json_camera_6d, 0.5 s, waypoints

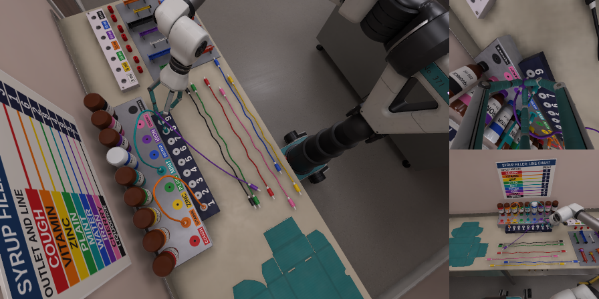R -227 -125 734, -48 53 70, 81 57 13, 9, tips 0 -11 199, 6 3 197, -11 9 199. Base. Camera 784, 7 -26 -96
{"arm": {"position": [-0.227, -0.125, 0.734], "rotation": [0.326, -0.631, 0.703, 0.812, 0.568, 0.133], "gripper": 0.009, "thumb": [0.000, -0.011, 0.199], "index": [0.006, 0.003, 0.197], "middle": [-0.011, 0.009, 0.199]}, "base": [0.000, 0.000, 0.000]}

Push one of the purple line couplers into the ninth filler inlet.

{"arm": {"position": [-0.230, -0.120, 0.751], "rotation": [0.349, -0.627, 0.696, 0.806, 0.580, 0.118], "gripper": 0.000, "thumb": [0.000, -0.002, 0.196], "index": [-0.002, -0.001, 0.194], "middle": [0.001, 0.000, 0.194]}, "base": [0.000, 0.000, 0.000]}
